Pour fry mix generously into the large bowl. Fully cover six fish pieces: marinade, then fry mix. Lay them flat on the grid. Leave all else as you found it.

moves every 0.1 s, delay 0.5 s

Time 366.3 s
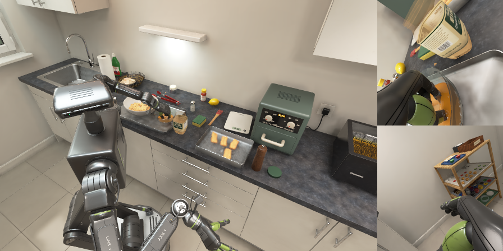C539 R541699329590542513514500401096t515488623i521606624m504606626r487607621l473601604e445694293 L462721538502597524400501502003t513467624i516442626m506456567r490459560l479460554e366648537

Lm500500501l500500501
Lr500500501
Lt502498499m500500501
hold
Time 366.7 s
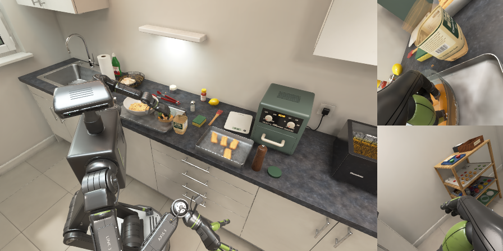C539 R541699329590542513514500401096t515488623i521606624m504606626r487607621l473601604e445694293 L461721537501598522400500504003t513467625i516441626m506457571r490459563l479461557e366648536

Lt502501500i500500499
Lt502507500i500492500m500500501r500500501l500500501
Lt501513500i499485499m500500502r500500502
Lt501513500i499485500
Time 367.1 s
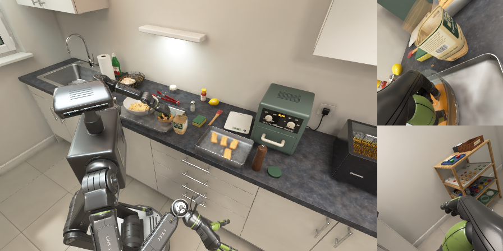C539 R541699329590542513514500401096t515488623i521606624m504606626r487607621l473601604e445694293 L461721537501598522400500504003t513467625i516441626m506456572r490459564l479461558e366648536

Lt501511500i500487499
Lt501505500i500495500
Lt500501500i500499500
hold
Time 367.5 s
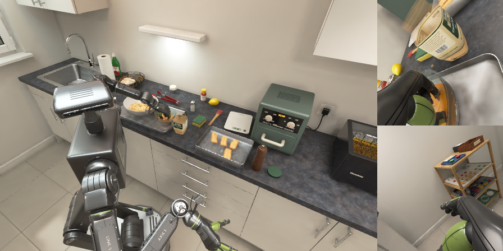C539 R541699329590542513514500401096t515488623i521606624m504606626r487607621l473601604e445694293 L461721537501598522400500504007t514470624i515439626m506456573r490459565l479461558e366648536

Li500501500
hold
L500492500t501500500
L500482501
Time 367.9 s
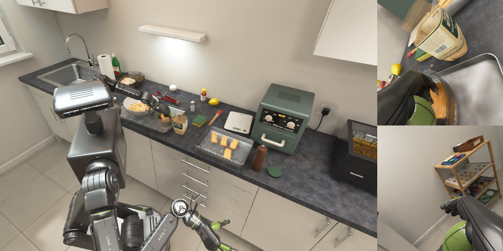C539 R541699329590542513514500401096t515488623i521606624m504606626r487607621l473601604e445694293 L461721537501598521400500504027t515482624i515423625m506456574r490459566l478461559e366648536

L500478509
L500480519
L500483525
L500486526e498502499
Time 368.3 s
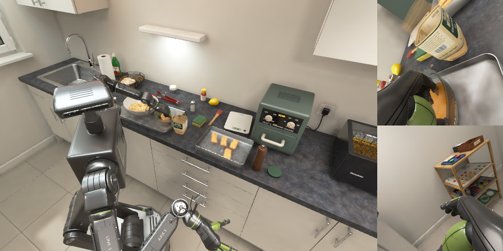C539 R541699329590542513514500401096t515488623i521606624m504606626r487607621l473601604e445694293 L461721537501598521400500504027t515482624i515424625m506456574r490459566l478461559e366648536

L501491517
L501496506
hold
hold
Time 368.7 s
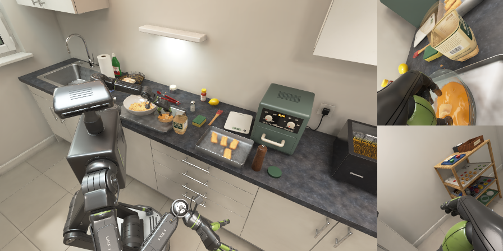C539 R541699329590542513514500401096t515488623i521606624m504606626r487607621l473601604e445694293 L461712542501598521400500504027t515482624i515424625m506456574r490459566l478461559e364646535

hold
hold
hold
L499500500
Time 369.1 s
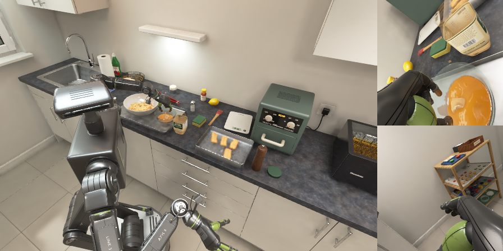C539 R540699330590542513514500401096t515488623i521606624m504606626r487607621l473601604e446695293 L461710549501598521400500504027t515482624i515424625m506456574r490459566l478461559e364647535

hold
hold
hold
hold
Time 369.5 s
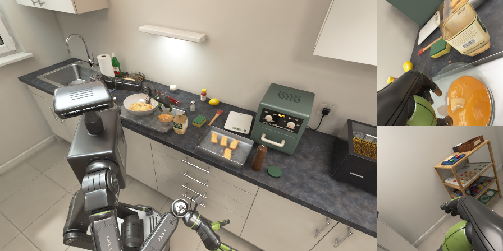C539 R541699329590542513514500401096t515488623i521606624m504606626r487607621l473601604e446695293 L461710548501598521400500504027t515482624i515424625m506456574r490459566l478461559e364647535

hold
L500500489500504500500t500499500i500501500
L501502479500508500500t500496500i501504500m500500499r500500499
L501509483500506500500t499500500i500500501m499500500r500501500
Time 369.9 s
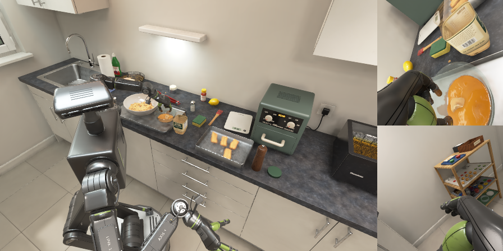C539 R541699330590542513514500401096t515488623i521606624m504606626r487607621l473601604e446695293 L461710549501598521400500504027t515482624i515424625m506456574r490459566l478461559e363646535

L501515491500503500500i499500500
L500518496t500501500i500499500
L500518499
L500517500m501500500
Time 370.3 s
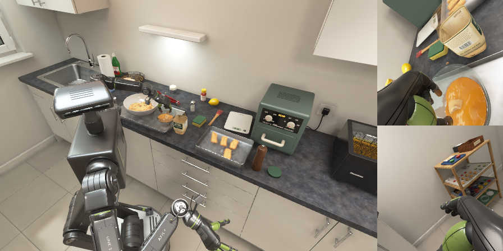C539 R541699330590542513514500401096t515488623i521606624m504606626r487607621l473601604e446695293 L461710547501598521400500506027t515482624i515424625m506456574r490459566l478461559e363646535

L500515500
L500509500i499500500
hold
hold
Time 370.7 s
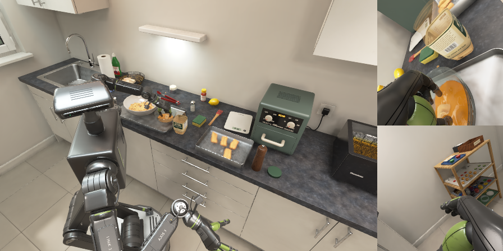C539 R541699329590542513514500401096t515488623i521606624m504606626r487607621l473601604e446695293 L461717542502598521401500512025t515481624i515425625m506456574r490460566l478461559e365646536

hold
hold
hold
L500502500t500497500i500504500
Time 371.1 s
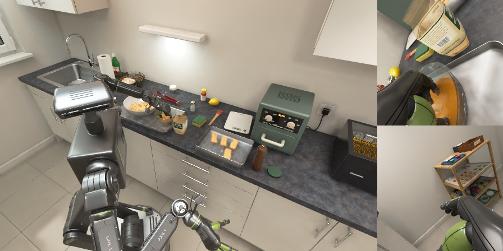C539 R541699329590542513514500401096t515488623i521606624m504606626r487607621l473601604e446695293 L461722542502598521401500512026t515481624i515425625m507456574r490460566l478461559e367647537

L500503500t500488500i501513500
L500504500
L500505500t501488500i500506500
Lt501495500i500506500
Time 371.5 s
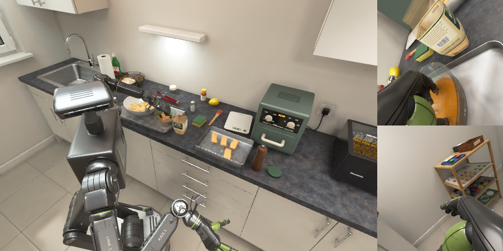C539 R541699329590542513514500401096t515488623i521606624m504606626r487607621l473601604e446695293 L461722542502598521401500512025t515481624i515425625m507456574r490460566l478461559e367647537

Lt502494499
Lt502495499i501504499
Lt502492498i501509497r500499499
Lt502488497i502513496m500500497r500500497l501500498
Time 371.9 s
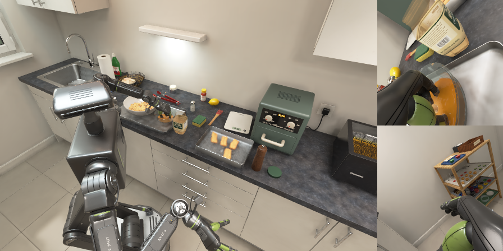C539 R540699329590542513514500401096t515488623i521606624m504606626r487607621l473601604e446695293 L461722542503598521401500512016t514475625i515433626m507456574r490460566l478461559e367647537

L499504501t503485496i503516495
L500499501m500500497r500500497l501499497
L500492501i502511497m500500497r500500497
L499485500m500500497r500500497l500500498
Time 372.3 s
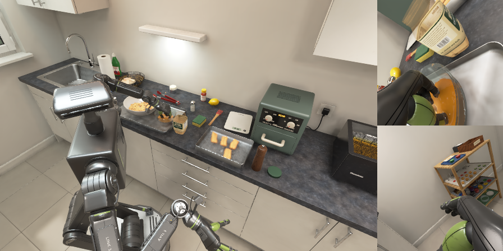C539 R540699329590542513514500401096t515488623i521606624m504606626r487607621l473601604e446695293 L462722541503598521401500512012t514472625i515435626m507456574r490460566l478461559e367647537

L499480500t500495499i500504499m500500497r500500497l500500498
L500477499t500501501i500499501m500500497r500500497l500500498e493501497
L500478499i499498501m500500497r500499498l500499498
L500487499t499505502i498492502m499500503r500500504l500501503
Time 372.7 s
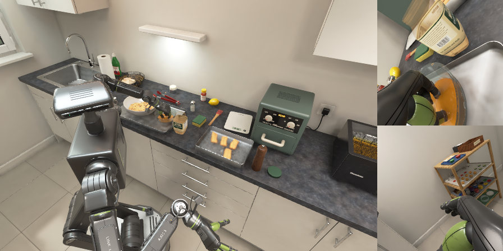C539 R540699329590542513514500401096t515488623i521606624m504606626r487607621l473601604e446695293 L461722542502598521401500512002t515467623i517443624m507456571r490460563l479460556e367647537

L500495499i499494501
hold
Lm500500502r500500502l500500502
Lm500500502r500500502l500500502
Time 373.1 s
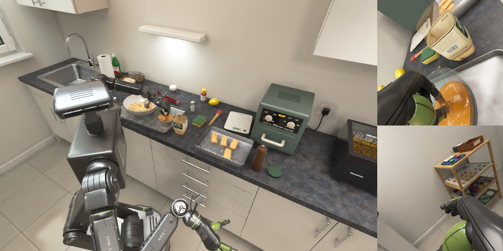C539 R541699329590542513514500401096t515488623i521606624m504606626r487607621l473601604e446695293 L461713542502598521401500512000t516462623i517446624m507456567r490460559l479460554e364646535

Lm500500502
Lm500500502
Lm500500502r500500501l501500501
Lt500502500i499498500
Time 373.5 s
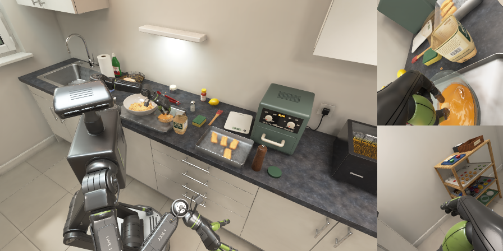C539 R541699330590542513514500401096t515488623i521606624m504606626r487607621l473601604e445695293 L461711542502598521401500512003t515466624i516440625m506456571r490460564l478461557e363646535

L500498504t500514500i499486500
L500497510i499486500
L500496514
L500496515
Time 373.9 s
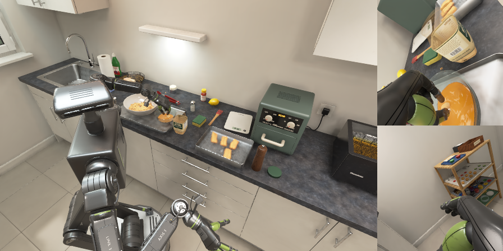C539 R541699330590542513514500401096t515488623i521606624m504606626r487607621l473601604e445695293 L461711542502598521401500512004t515467624i516440625m506456573r490460565l478461559e363646535

L500497511
L500498505
hold
hold
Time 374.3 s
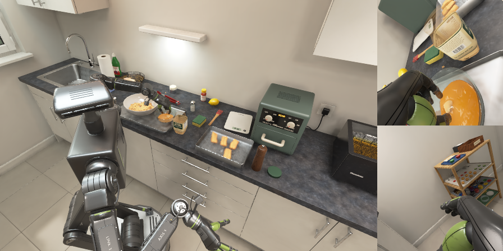C539 R541699329590542513514500401096t515488623i521606624m504606626r487607621l473601604e445695293 L461711544502598521401500512019t515476625i515430625m506456574r490460566l479461560e363646535

hold
hold
hold
hold
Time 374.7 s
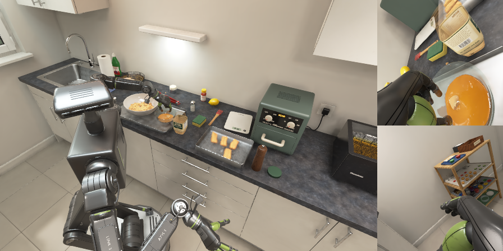C539 R541699330590542513514500401096t515488623i521606624m504606626r487607621l473601604e445695293 L461710549502598521401500512025t515481624i515426625m506456574r490460566l479461560e364646535

hold
hold
hold
hold
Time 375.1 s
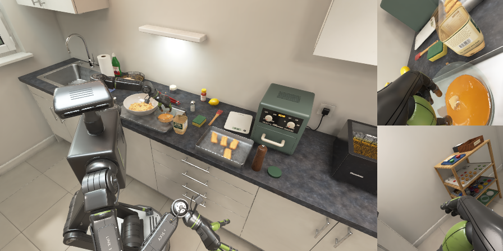C539 R541699330590542513514500401096t515488623i521606624m504606626r487607621l473601604e445695293 L461710549502598521401500512025t515481624i515426625m506456574r490460566l479461560e364646535

L502506495501494494500t500498500
L504514490503488489500t500499500i500501500e491503496
L503517489503489489500e495509498
L503516492502493492500e498511500
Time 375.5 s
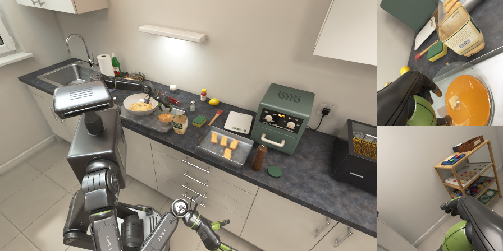C539 R541699330590542513514500401096t515488623i521606624m504606626r487607621l473601604e445695293 L461710549502598521401500512025t515481624i515426625m506456574r490460566l479461560e364646535

L503516496501496495500e500510501
L501516498
L500509499
L500503500
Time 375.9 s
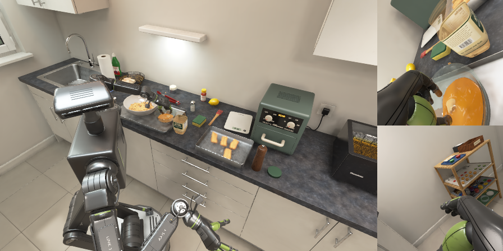C539 R541699330590543513514500401096t515488623i521606624m504606626r487607621l473601604e446695293 L462713547508597524400508503024t515480624i515426625m506456574r490460566l479461560e362647534

hold
Lt501500500
hold
hold
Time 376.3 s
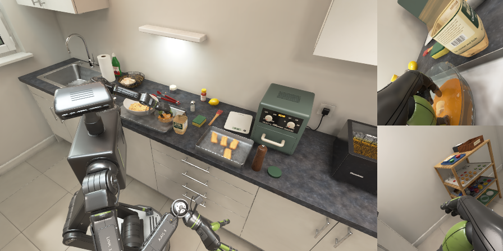C539 R540699330590543513514500401096t515488623i521606624m504606626r487607621l473601604e446695293 L464721544515595526401516497023t515480624i515426625m506456574r490460566l479461560e362651535

hold
hold
Lt501501500
L500501500t501492500i500508500
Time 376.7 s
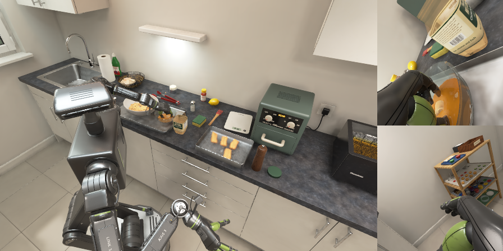C539 R540699329590542513514500401096t515488623i521606624m504606626r487607621l473601604e446695293 L464721544514595526401516497023t514479624i515426625m506456574r490460566l479461560e362651535

L500503501500500501500t500489500i500511500
L500504501500500503500t501489500i501511500
L500505501500500504500t501498500i500503500
L501505500500500504500t502494499i501508498m500500498r500499498l500500498
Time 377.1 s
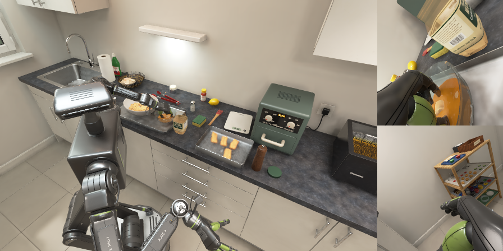C539 R540699329590542513514500401096t515488623i521606624m504606626r487607621l473601604e446695293 L464721544514595526401516497023t514479624i515426625m506456574r490460566l479461560e362651535

L501506500499500505500t502492498i501510497m500500497r500500497l500500497
L501506501499500504500m500500497
Li501507498m500500497r500500497l501500497
L500505501500500501500m500500497r500500497
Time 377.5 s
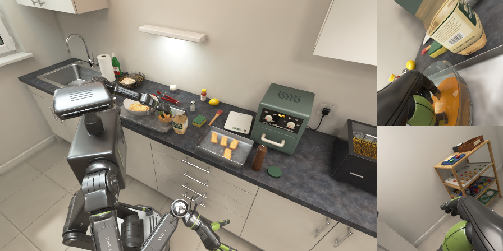C539 R540699329590542513514500401096t515488623i521606624m504606626r487607621l473601604e446695293 L463721544512596526401514497011t513471624i515434626m506456574r490460566l479461560e363651535

Lm500500497l501499498
Lm500500497r500500497l500500498
Lm500500497l500500498
Lm500500497r499500497l500500498
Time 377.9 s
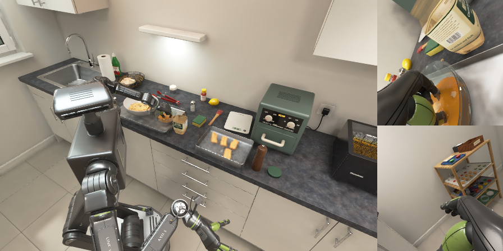C539 R540699329590542513514500401096t515488623i521606624m504606626r487607621l473601604e446695293 L463722544506596526400508497006t513468623i515438624m506456571r491460563l479461557e366651537

Lm500500497r499499498l500499498
Lm500500497
Lm500499498r500499499l500499499
Lm500499498r500499499l500499499
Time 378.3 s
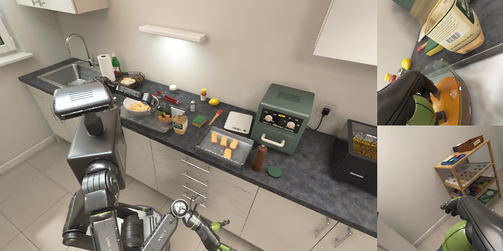C539 R540699329590542513514500401096t515488623i521606624m504606626r487607621l473601604e446695293 L463722544506596527400507497005t513467623i516438624m506456568r491460560l479460554e366651537

Lr500499499
Lr500499499l500499499
Lr500498499
hold
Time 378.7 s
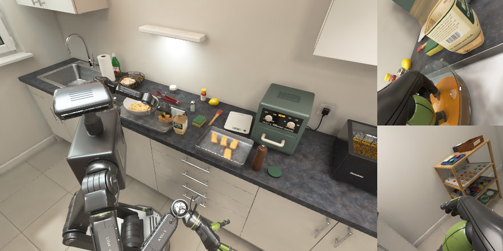C539 R540699329590542513514500401096t515488623i521606624m504606626r487607621l473601604e446695293 L463722544506596527400507497005t513467623i516438624m506456564r490460558l479460552e366651537

hold
L500501501
L500496501499500501500
L500489500
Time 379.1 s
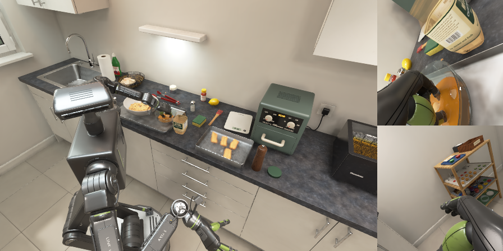C539 R540699329590542513514500401096t515488623i521606624m504606626r487607621l473601604e446695293 L463722544506596527400507497006t513467623i516438624m506455562r490459556l478458551e366651537

L499484499499500502500t501496499
L498481498499500503500t500499500i500502500m500500501r500500501l500500501
L498478497498500503500i500501500m500501503r500501502l501501502
L498477497497500502500m500501504r500501503l501501503
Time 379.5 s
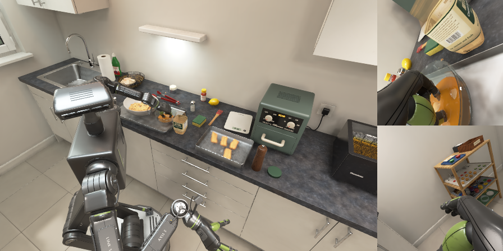C539 R540699329590542513514500401096t515488623i521606624m504606626r487607621l473601604e446695293 L463722544506596526400507497005t514467623i516439624m506455562r490457556l478458551e366651537

L498479498497501502500i500502500m500501504
L499486499498501502500r500500502l500501502
L499494499499500501500t500498500i500503500
L500498499t500502501i500498501m500500508r500502507l500502506
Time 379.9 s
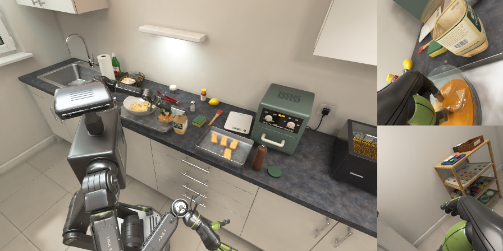C539 R541699330590542513514500401096t515488623i521606624m504606626r487607621l473601604e446695293 L463715544502597525400503496006t515468623i516439625m506455563r490457556l478458551e365650536

Lt500498500i500503499m500500506r500502505l501501504
Lt500501500i500499500m500500506r500501505l500501504
Lt500500501
Lt500501501l500500501
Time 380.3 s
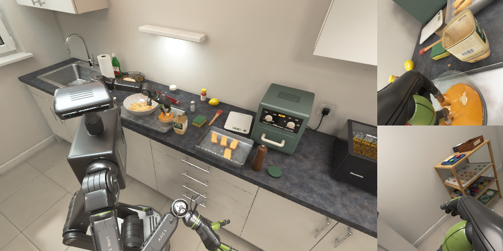C539 R540699329590542513514500401096t515488623i521606624m504606626r487607621l473601604e446695293 L462708543500598521400500497003t515466623i516440625m507456567r490458559l479460554e364649535

Li500499501
hold
hold
L500492502500501500500
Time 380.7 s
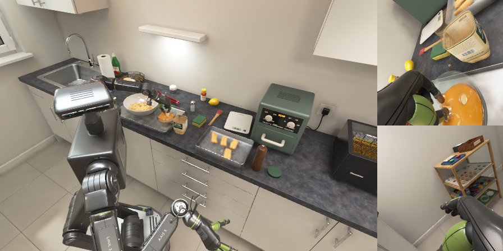C539 R541699329590542513514500401096t515488623i521606624m504606626r487607621l473601604e446695293 L462708543499598521400500497002t515466624i516441625m507457574r490460565l479461559e364649535

L499489502
hold
L500498500
hold
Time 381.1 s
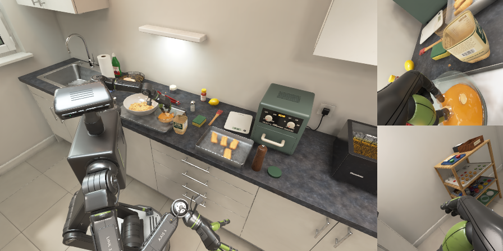C539 R541699330590542513514500401096t515488623i521606624m504606626r487607621l473601604e446695293 L462708543499598521400500497004t515467625i516439626m507457574r490460566l479461559e364649535

hold
hold
hold
L499490501500501500500
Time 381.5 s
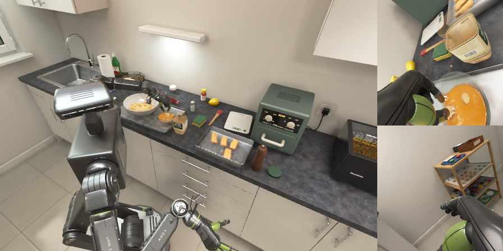C539 R540699329590542513514500401096t515488623i521606624m504606626r487607621l473601604e446695293 L462705544500598521400500498004t515467625i516439626m507457574r490460566l479461559e363648535

L499482503500503500500
L499486503
hold
hold
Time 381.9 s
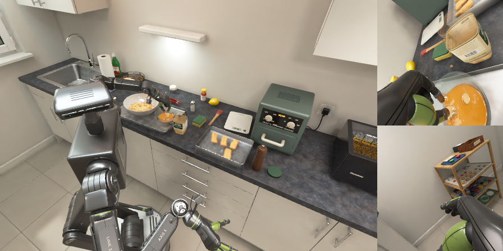C539 R541699330590542513514500401096t515488623i521606624m504606626r487607621l473601604e446695293 L462705544500598521400500498004t515467625i516439626m507457574r490460566l479461559e363648535

hold
hold
Lt500505501i499493501
Lt500518502i499486502
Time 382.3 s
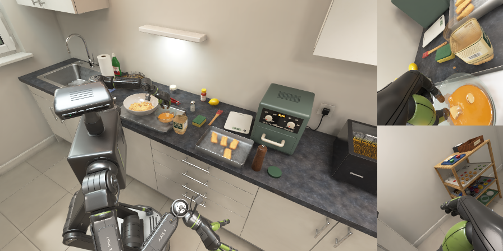C539 R540699329590542513514500401096t515488623i521606624m504606626r487607621l473601604e446695293 L462700545500598521400500500004t515467625i516439626m507457574r490460566l479461559e363648535

Lt500532502i499467501
Lt500536498i499470499
Lt501526497i501473496
Lt500517496i501485496
